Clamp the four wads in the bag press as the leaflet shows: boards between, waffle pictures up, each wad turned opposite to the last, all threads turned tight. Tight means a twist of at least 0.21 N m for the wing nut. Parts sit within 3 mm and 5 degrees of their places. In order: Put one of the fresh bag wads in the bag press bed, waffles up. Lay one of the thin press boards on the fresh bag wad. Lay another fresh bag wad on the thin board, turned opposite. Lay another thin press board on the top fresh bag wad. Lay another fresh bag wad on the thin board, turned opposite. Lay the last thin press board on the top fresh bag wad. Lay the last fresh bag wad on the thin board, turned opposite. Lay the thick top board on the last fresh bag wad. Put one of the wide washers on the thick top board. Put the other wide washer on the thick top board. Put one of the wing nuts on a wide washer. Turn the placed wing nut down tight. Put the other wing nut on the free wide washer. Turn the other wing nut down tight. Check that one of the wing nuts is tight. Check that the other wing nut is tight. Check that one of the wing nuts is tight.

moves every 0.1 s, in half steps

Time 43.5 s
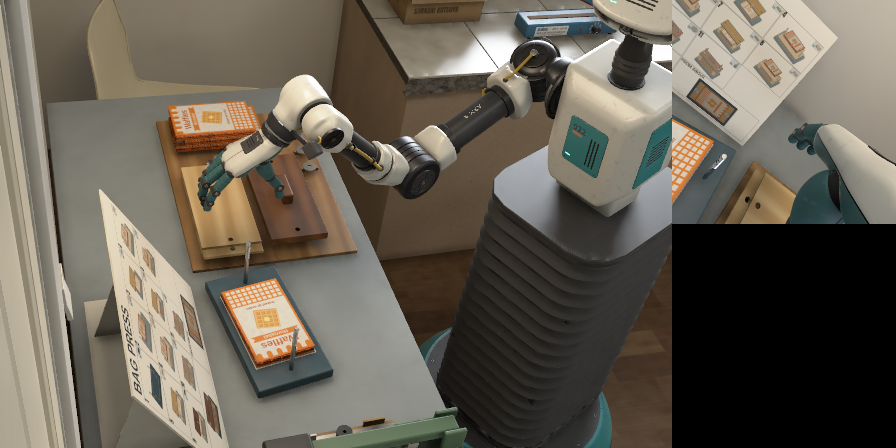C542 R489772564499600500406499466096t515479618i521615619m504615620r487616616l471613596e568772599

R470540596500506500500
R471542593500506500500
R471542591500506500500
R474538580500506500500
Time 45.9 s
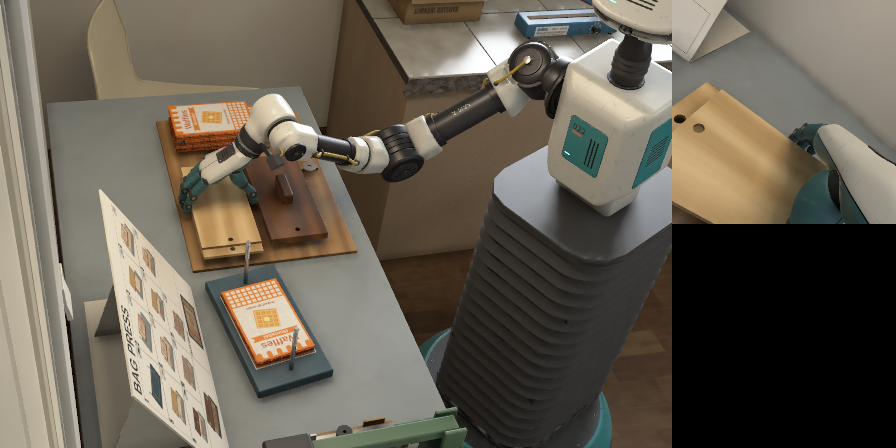C542 R477804594502600501404502472096t515479618i521615619m504615620r487616616l471613596e567788629

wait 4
R502496499
hold
hold
hold
Rt500504503i500496503m500495503r500497503l501495504
hold
Ri500495503m500495503r500496503
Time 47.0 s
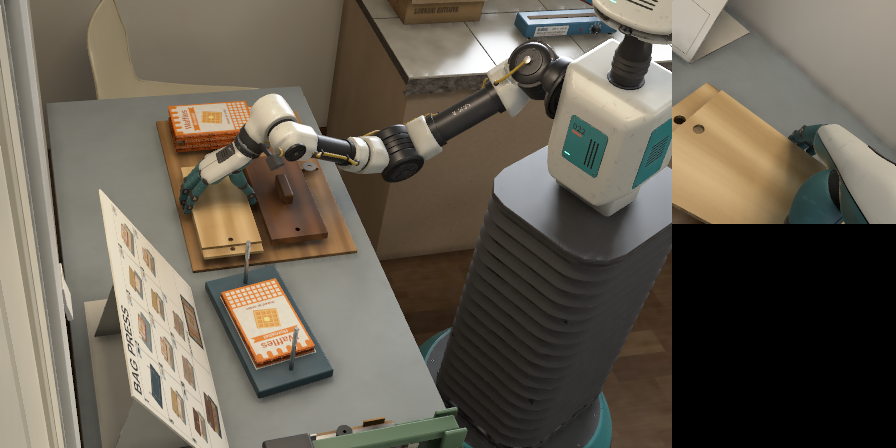C542 R477804594502600500404502472096t515481619i521613621m504612622r487614618l472609599e567787629

Ri500497501m500500499r500493503l500495503
R503496501t500506502i500496502m500499500
Rt500509503i500495502r500498501
hold
Rt500510503i500493502m500497501l500499501
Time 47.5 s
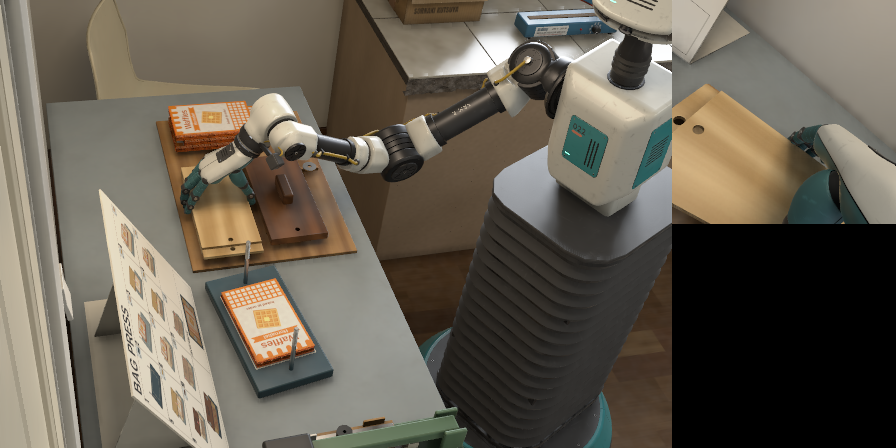C542 R477803594502600500404502472096t515482620i521612621m504611623r487610620l472604602e567787629

Rr500498501
hold
Rr500497501
hold
R503492501
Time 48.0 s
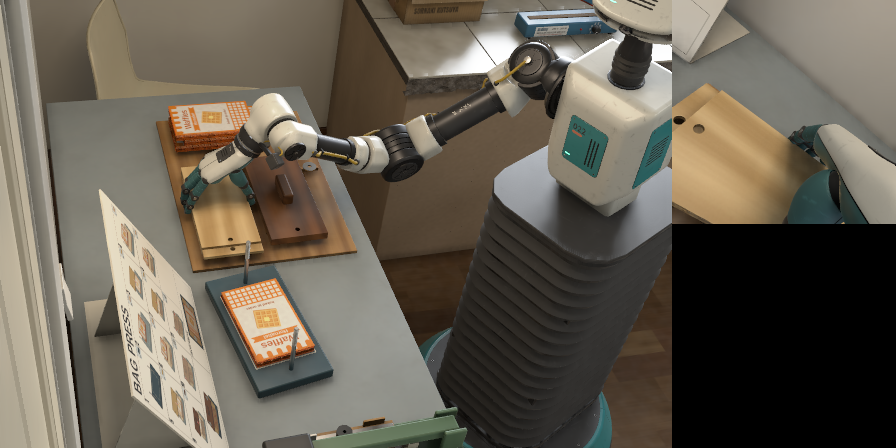C542 R477803594502600501404502472096t516483621i521612621m504611623r487611620l472603603e567787629

R503488501
R502482499
R502474499t498507502i500493503r501496501
R504468500
